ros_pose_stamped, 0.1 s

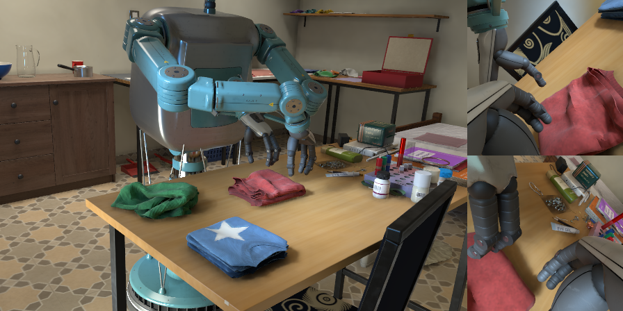R 514 -12 75, 1 -11 -99, -14 98 -11, 45, tips 15 17 124, 21 76 126, 4 77 125. L 391 -34 75, 12 1 -99, -98 -13 -12, 51, tips 15 -14 124, 22 -80 125, 4 -80 125. Base. Camera 1250 -905 440, -72 64 -28, 66 75 4
right_pose: {position: {x: 0.5141, y: -0.0118, z: 0.0749}, orientation: {x: -0.072, y: 0.996, z: -0.053, w: 0.002}}
right_gripper: {position: 0.0445}
right_thumb: {thumb_x: 0.0146, thumb_y: 0.0172, thumb_z: 0.1243}
right_index: {index_x: 0.0215, index_y: 0.0763, index_z: 0.1255}
right_middle: {middle_x: 0.0039, middle_y: 0.0771, middle_z: 0.1255}
left_pose: {position: {x: 0.3911, y: -0.0342, z: 0.0749}, orientation: {x: -0.751, y: 0.658, z: -0.041, w: 0.043}}
left_gripper: {position: 0.0511}
left_thumb: {thumb_x: 0.0146, thumb_y: -0.0139, thumb_z: 0.1242}
left_index: {index_x: 0.0216, index_y: -0.0801, index_z: 0.1251}
left_middle: {middle_x: 0.0040, middle_y: -0.0799, middle_z: 0.1253}
base: {forward: 0.0000, left: 0.0000, turn_left: 0.000}

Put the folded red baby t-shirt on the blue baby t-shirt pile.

right_pose: {position: {x: 0.5128, y: -0.0031, z: 0.0673}, orientation: {x: -0.079, y: 0.995, z: -0.059, w: 0.006}}
right_thumb: {thumb_x: 0.0146, thumb_y: 0.0169, thumb_z: 0.1243}
right_index: {index_x: 0.0214, index_y: 0.0765, index_z: 0.1255}
right_middle: {middle_x: 0.0040, middle_y: 0.0763, middle_z: 0.1254}
left_pose: {position: {x: 0.3921, y: -0.0261, z: 0.0676}, orientation: {x: -0.795, y: 0.603, z: -0.040, w: 0.052}}
left_thumb: {thumb_x: 0.0146, thumb_y: -0.0137, thumb_z: 0.1242}
left_index: {index_x: 0.0215, index_y: -0.0799, index_z: 0.1251}
left_middle: {middle_x: 0.0041, middle_y: -0.0793, middle_z: 0.1252}
